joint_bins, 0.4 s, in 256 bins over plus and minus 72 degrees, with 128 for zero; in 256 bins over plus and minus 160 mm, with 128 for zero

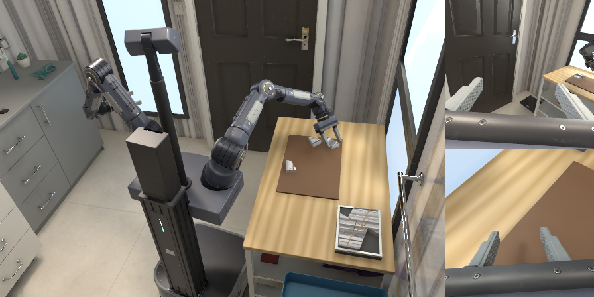R joints 0 69 -60 57 -6 66 -76, 494 -554 856, -40 -55 -74, -81 59 0, 62. L joints 98 9 15 117 62 99 34, 275 414 1074, 83 -56 -7, -56 -83 3, 110. Torso joints 498. Base. Camera -982 -775 2060, 67 38 -64, 42 -90 -10

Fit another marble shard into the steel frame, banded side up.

132 143 130 96 130 142 127 143 128 128 128 128 128 128 128 255 129 128 128 128
